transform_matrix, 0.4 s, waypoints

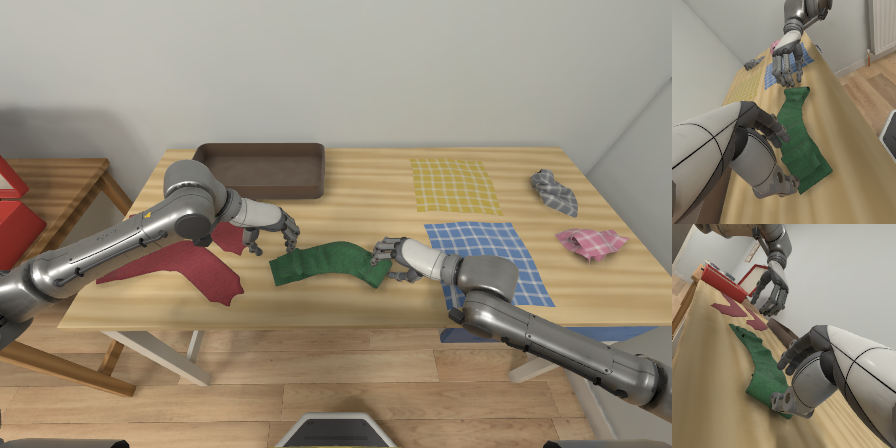R 487 -117 874, 28 43 -86, 48 71 51, 36, tips 15 26 134, 25 77 135, 6 78 135, -12 78 131. L 507 144 927, 0 1 -100, -29 96 1, 52, tips 13 -17 134, 25 -85 136, 7 -85 135, -12 -85 131. Base. Head 0 50. Camera 131 0 1467, 64 0 -77, 0 -100 0
right matrix: -0.832 0.477 0.284 0.487 0.555 0.713 0.428 -0.117 0.002 0.513 -0.858 0.874; gripper: 0.036; thumb: 0.015 0.026 0.134; index: 0.025 0.077 0.135; middle: 0.006 0.078 0.135; ring: -0.012 0.078 0.131
left matrix: -0.958 -0.288 -0.002 0.507 -0.288 0.958 0.007 0.144 0.000 0.007 -1.000 0.927; gripper: 0.052; thumb: 0.013 -0.017 0.134; index: 0.025 -0.085 0.136; middle: 0.007 -0.085 0.135; ring: -0.012 -0.085 0.131
base: 0.000 0.000 0.000
head: 0.001 0.874

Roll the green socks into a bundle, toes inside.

right matrix: -0.831 0.465 0.305 0.487 0.556 0.694 0.457 -0.118 0.001 0.549 -0.836 0.851; thumb: 0.014 0.024 0.134; index: 0.025 0.077 0.136; middle: 0.006 0.077 0.135; ring: -0.012 0.078 0.132
left matrix: -0.958 -0.288 -0.003 0.507 -0.288 0.958 0.007 0.144 0.001 0.007 -1.000 0.927; thumb: 0.013 -0.016 0.134; index: 0.025 -0.084 0.135; middle: 0.006 -0.084 0.135; ring: -0.012 -0.085 0.132
base: 0.000 0.000 -0.001
